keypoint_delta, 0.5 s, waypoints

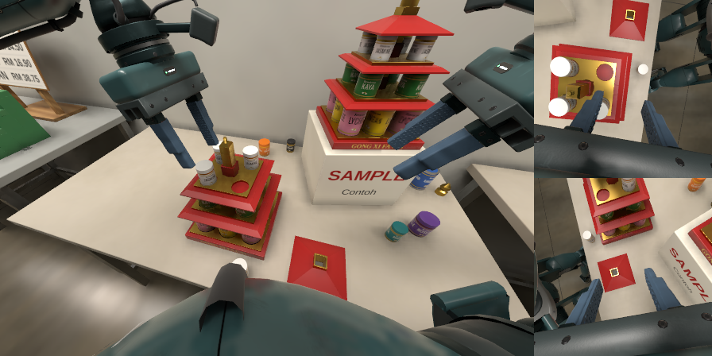R 187 145 199, -47 87 17, 34 0 94, 60. L -109 164 238, 26 96 -10, -36 0 -93, 55. Base. Head -10 44. Camera 1199, 0 69 72, 100 0 0

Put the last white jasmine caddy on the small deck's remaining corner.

R500500500500500500500500500 L535515465441505509495506473 B500500500
